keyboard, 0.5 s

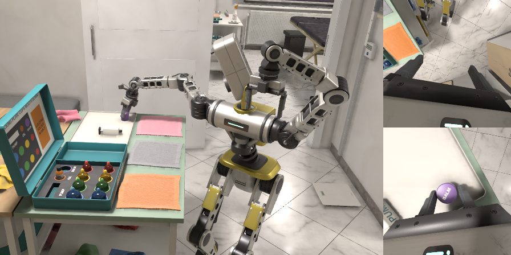R -344 912 2046, -32 94 12, 34 0 94, 51. L 277 514 1236, 0 100 0, 82 0 -57, 110. Base. Camera 955, 2 43 90, 100 -5 0

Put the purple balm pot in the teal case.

R> x8
